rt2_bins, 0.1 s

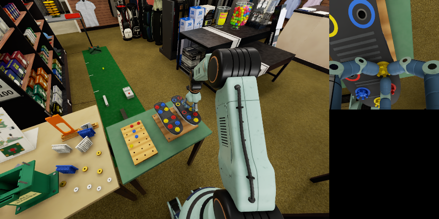R 512 -179 135, -7 0 -100, -55 -83 4, 18, tips 0 -17 131, 14 6 131, -14 11 133. Base. Camera 45 183 773, 62 -22 -76, -34 -94 0

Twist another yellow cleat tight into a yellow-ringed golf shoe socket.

0 128 129 129 128 122 127 250 128 125 130 133 129 132 125 133 133 128 128 128
